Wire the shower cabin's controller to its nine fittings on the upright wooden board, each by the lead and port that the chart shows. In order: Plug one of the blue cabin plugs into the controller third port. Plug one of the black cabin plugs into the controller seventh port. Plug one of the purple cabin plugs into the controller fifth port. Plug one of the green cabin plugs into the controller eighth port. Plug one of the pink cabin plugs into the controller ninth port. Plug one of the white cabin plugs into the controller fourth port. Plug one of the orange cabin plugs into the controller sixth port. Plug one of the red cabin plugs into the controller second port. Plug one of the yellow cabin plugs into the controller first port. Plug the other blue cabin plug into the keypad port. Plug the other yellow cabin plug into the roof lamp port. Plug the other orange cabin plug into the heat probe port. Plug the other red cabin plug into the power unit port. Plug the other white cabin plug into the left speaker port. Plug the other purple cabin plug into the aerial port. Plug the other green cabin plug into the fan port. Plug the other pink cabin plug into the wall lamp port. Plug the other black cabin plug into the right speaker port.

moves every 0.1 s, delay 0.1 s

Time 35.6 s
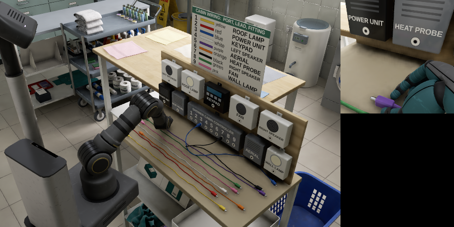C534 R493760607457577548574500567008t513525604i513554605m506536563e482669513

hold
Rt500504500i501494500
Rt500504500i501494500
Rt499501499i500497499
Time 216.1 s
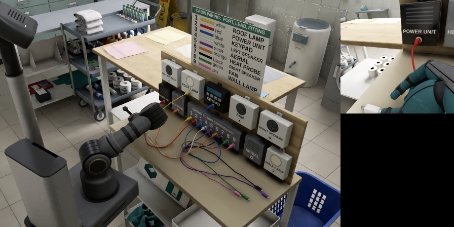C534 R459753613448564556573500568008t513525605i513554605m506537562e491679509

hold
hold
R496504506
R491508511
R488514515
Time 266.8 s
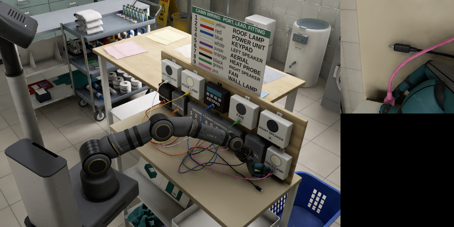C534 R610748507598521494479598500006t517527604i513553606m506538553e498685500

R499499500t498499500m500498503
R490496500t497499500i500500499m500497505
R481493500501501500500t497499501m500499504
R477493500507506499500
R479494501514513498500t499499501m500500502
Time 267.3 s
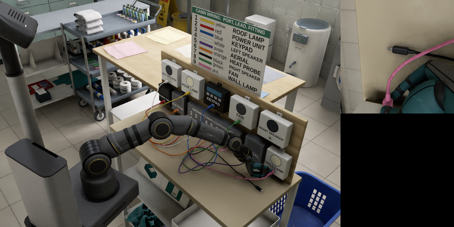C534 R608748507598521494479598500006t514526604i513554605m506536557e497682501

R486497501521519496500
R492498502525524496500m500500502
R496499502527526495500
R498498503528527495500m500500502
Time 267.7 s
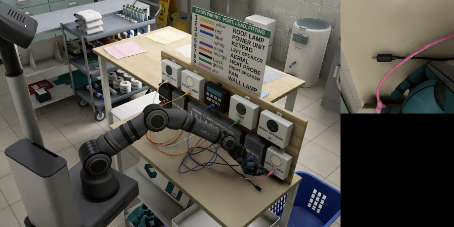C534 R602746507596521481483596522008t513525605i513554605m506536559e493676503

R498499502529527495500
R497499502529527495500m499500502
R497498502529527494500
R497498501529527494500
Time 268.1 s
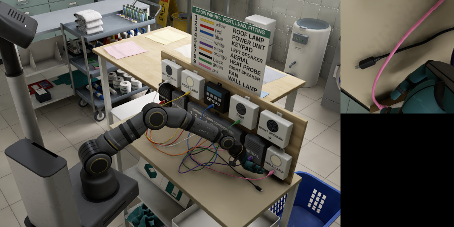C534 R601746507587528458502582557008t513525605i513554605m505536561e492675505

R498498501529526494500m500501501
R498498501529526495500
R498498501529526495500
R498498501529527495500
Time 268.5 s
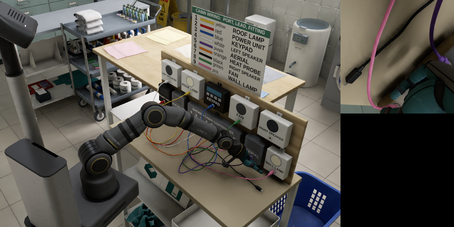C534 R600746507575538446523562575008t513525605i513554605m505536562e491675506

R498497500529527495500
R498499500528527495500
R498504501528527494500
R498511501528526494500
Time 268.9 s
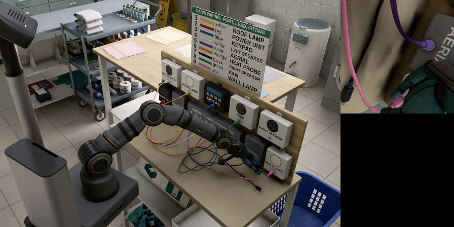C534 R599746507560554441548535580008t513525605i513554605m505537562e490675508

R498519502526524495500
R498523501523521496500
R499522502518516497500
R499518502513512497500
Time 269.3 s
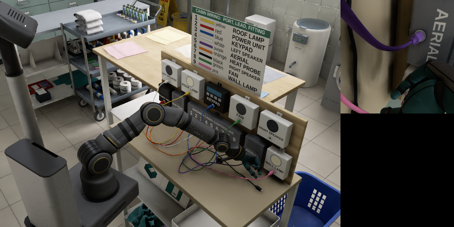C534 R597752507545570445573507568008t513525605i513554605m505537562e490679512

hold
hold
R500501500501501500500
hold
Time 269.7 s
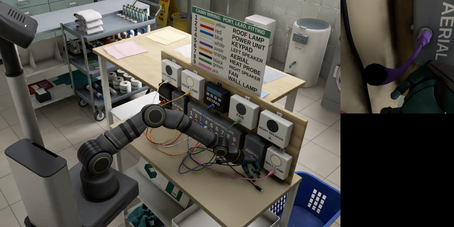C534 R597756508542574448578500563008t513525605i513554605m505537562e490681512

hold
hold
R498502496
R496503492
R494505487
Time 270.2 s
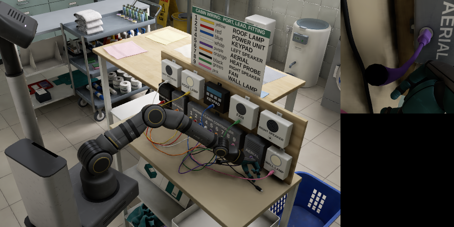C534 R597757507542574448578500562008t513525605i513554605m505537562e490681512

R494505485
R497506484
R500506485
R503506488
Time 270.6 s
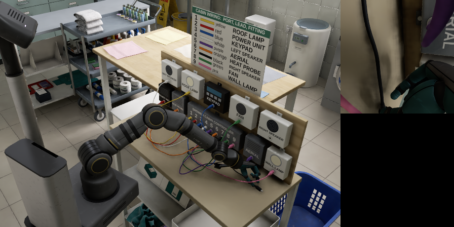C534 R596758502542574448578500562008t513525605i513554605m505537562e492678507

R505506491
R504504495
hold
hold
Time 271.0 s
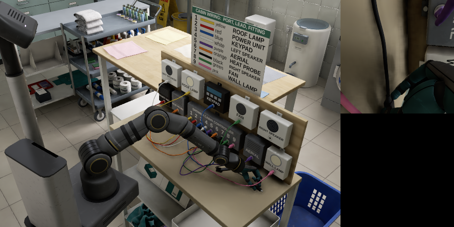C534 R597760499542574448578500562008t513525605i513554605m505537562e494679504

R500500500t500504500i500498501
Rt500506500i500496501
Ri500495500
Rt500506500i501493500
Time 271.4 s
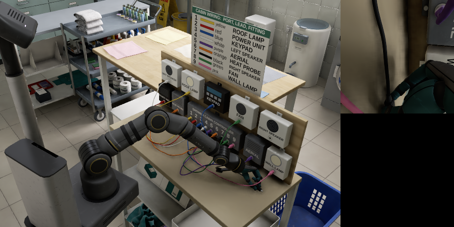C534 R597760499542574448578500562004t513528605i513552606m505537562e494679504

R500500500t500502499i501495499
Rt500507498i501492498
Rt501512496i502487496m500500497
Rt501511497
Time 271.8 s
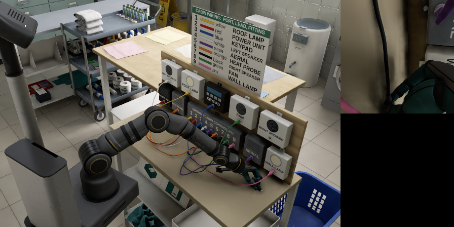C534 R597760499542574448578500563001t512529605i513550606m505537562e494679504

Rt501508498i502492498
Rm500500497
hold
Rt501509498i501490497m500500497
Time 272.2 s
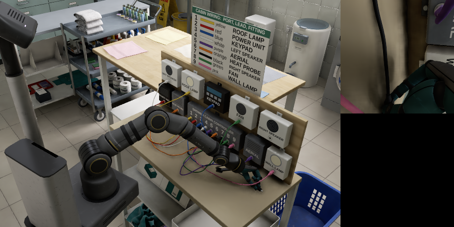C534 R597760499542574448578500562001t513529605i514550606m505537558e494679504

Rt501510497i501489496m500500497
Rt501512497i501488496
Rt501511497i502489497m500500498
R499499503t501509498i502492498
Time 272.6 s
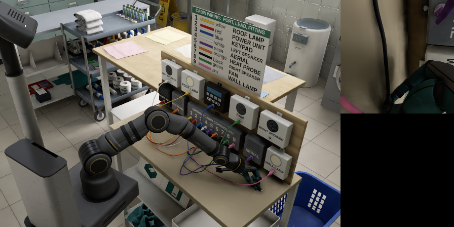C534 R597760499542574448578500563001t513529605i513549606m505537555e494679504

R497497508t501509497i502491497
R496496514t501511496i502489496
R497494520t501510497i501490497
R500492521
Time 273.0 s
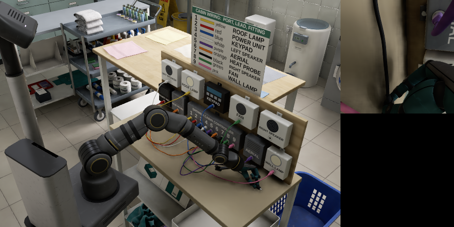C534 R596759503542574448578500563001t513530605i514549606m505537555e492678507

R504488520m500500501
R505481515499500500500t501509498
R504472509497498500500
R500464502494495500500
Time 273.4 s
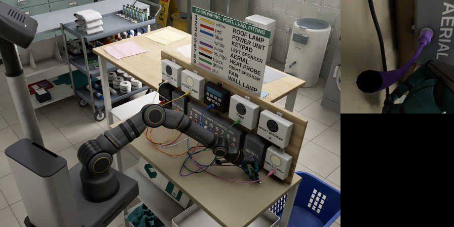C534 R597754508542574447578501563001t512529605i514549607m505537555e489680513

R496460497490491501500e488478501
R495466495489491501500e489479498
R496478497e492487500
R498490498496497501500e497494499
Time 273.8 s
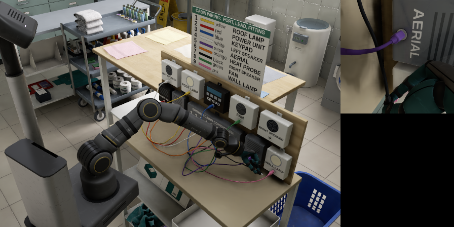C534 R596743507546568444572508569001t513529606i514549607m505537555e486673513

Re499498500
hold
R500499500
hold
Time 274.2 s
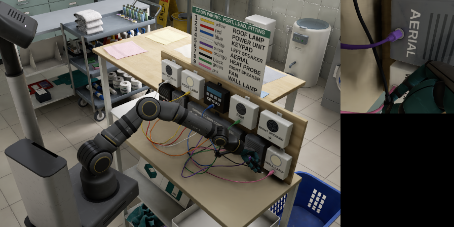C534 R596742507546568443571509570001t513529606i514549607m505537555e486673513

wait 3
R498496499496497500500
R496492498492493501500
R492486496486487502500
R489482494480483503500
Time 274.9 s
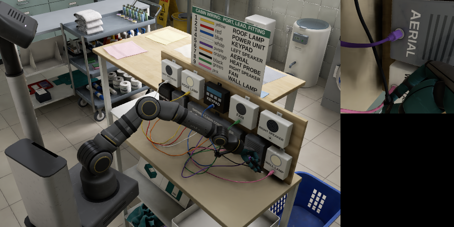C534 R595741507549565442568513572001t513529606i514549607m505537555e485671512

R486477492475479503500
R484474491472476504500
R484472491470474504500
R484471491469473505500t501510497
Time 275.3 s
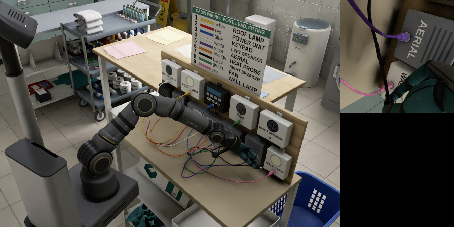C534 R591733504561551439550535579001t513529606i514549607m505537555e480662507

R487472493469473504500i501491497
R490473494469474504500
R495475498470474504500
R500476501469474504500
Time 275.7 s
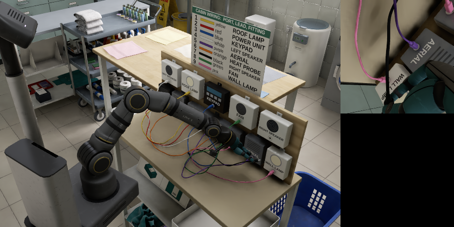C534 R588725502576534445527560575001t513530605i513550607m505537555e477656504

R504477505469474504500
R508477507469474504500e499499498
R510478509469474504500
R512479509470474504500
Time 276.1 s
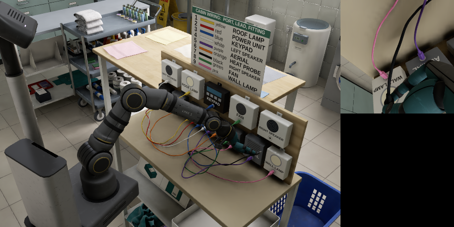C534 R589716504591519462503586551001t513530605i513550607m505537555e475654502

R516484513472476504500
R521489516476479503500
R523496518482485502500
R522501517488489502500
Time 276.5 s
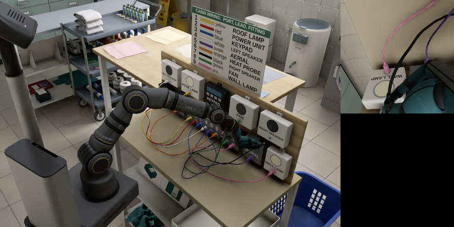C534 R594711508598513483491597522001t513530605i513550607m505537555e479657501

R515502512493494501500
hold
hold
hold
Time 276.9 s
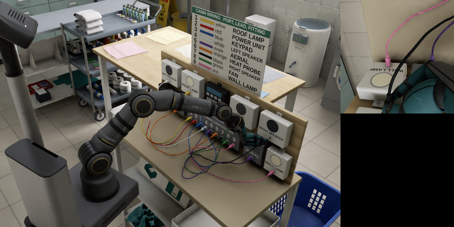C534 R599711512598513488488598513001t513530605i513550607m505537555e482660502

hold
hold
hold
R501500502t500509497i502490497
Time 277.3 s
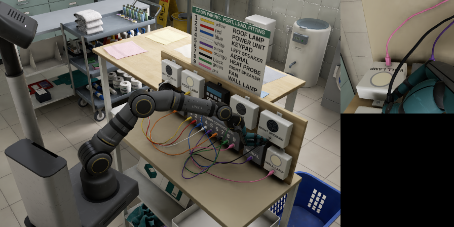C534 R599711513599513489489599513001t513530605i513550607m505537555e482660502

R502500504
R503500505
R504500505
R504500504
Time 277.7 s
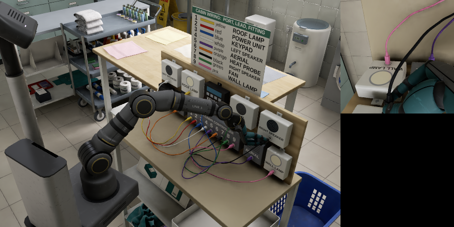C534 R600711514599513489489599513001t512530605i514550607m505537555e483661503

R505499504
hold
Ri501489497
Rt500510497i501488496
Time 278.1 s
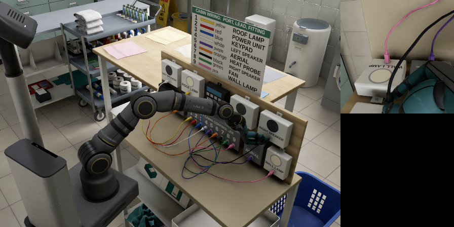C534 R601711515598513488489598513001t513530605i514550607m505537555e483662503

Rt500511497i501486496m500500499
Rt500512496i502485495m500500498
Rt500514496i502485495
R503500502499499501500t501522491i504477490
